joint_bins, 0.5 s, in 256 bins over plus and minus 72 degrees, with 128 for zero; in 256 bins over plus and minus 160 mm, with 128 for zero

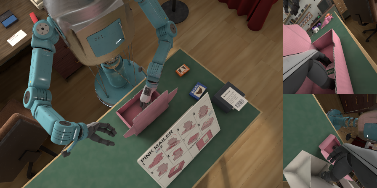R joints 77 42 -41 73 93 -94 -156, 618 -258 1060, 72 46 -52, -69 36 -63, 42, tips 15 18 125, 21 75 125, 5 75 125. L joints 46 15 -52 93 43 -68 -5, 488 -8 818, 0 0 -100, -53 85 0, 52, tips 16 -13 124, 21 -80 125, 4 -80 126. Torso joints 289. Base. Camera 868 -186 1949, -35 15 -92, 57 82 -9

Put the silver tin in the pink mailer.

128 128 128 128 128 128 128 112 128 128 128 128 128 128 128 128 128 128 128 128 128 128 128 128 155 127 142 129 128 118 129 128 122 129 128 128 128 128
